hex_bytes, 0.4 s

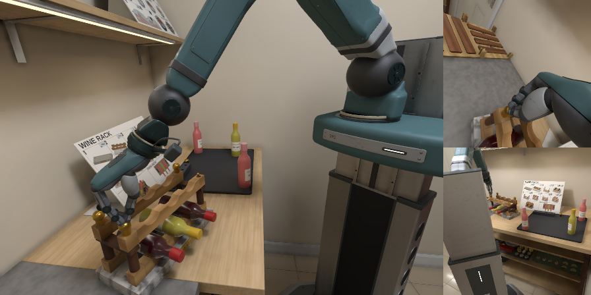R -206 264 359, -2 100 -1, -95 -2 -31, 0, tips 15 40 124, 21 49 124, 4 47 123. Base. Camera 462, -1 34 94, 100 4 0

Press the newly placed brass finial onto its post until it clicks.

7FD7FD7CF800800800FFF8008008008008008008007F47FF800800800
